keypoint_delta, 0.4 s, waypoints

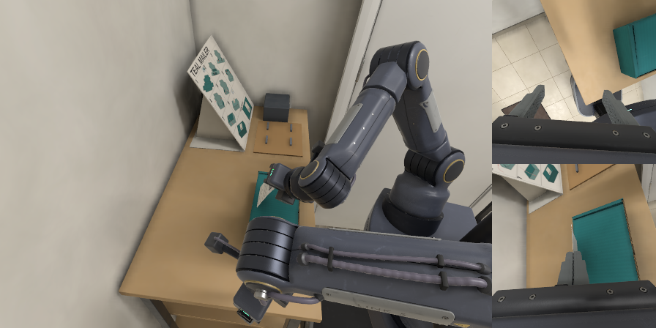R 75 507 448, -28 72 64, 87 47 -15, 0. L 34 508 182, 2 99 17, 56 -15 81, 90. Base. Camera 680, 0 70 72, 100 0 0

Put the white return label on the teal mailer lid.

R525536496495497500486495502 B500500500
